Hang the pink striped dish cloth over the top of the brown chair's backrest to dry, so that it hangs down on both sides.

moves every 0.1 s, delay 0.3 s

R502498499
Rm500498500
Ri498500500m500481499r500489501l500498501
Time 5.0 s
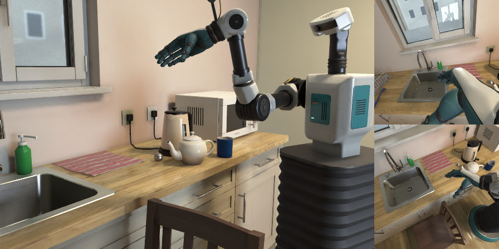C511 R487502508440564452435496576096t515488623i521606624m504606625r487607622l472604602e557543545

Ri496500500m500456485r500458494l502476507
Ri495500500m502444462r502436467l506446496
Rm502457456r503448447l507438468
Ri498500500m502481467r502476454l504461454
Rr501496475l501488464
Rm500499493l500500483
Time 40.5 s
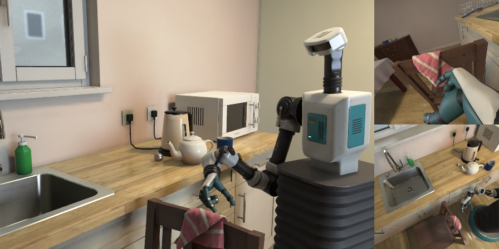C511 R531626525552557437423500437049t515503625i515590625m506544574r490540566l478539559e590632603

hold
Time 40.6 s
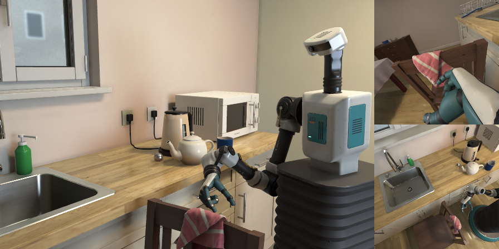C511 R531626525552557437423500437049t515503625i515590625m506544574r490540566l478539559e590632603

done
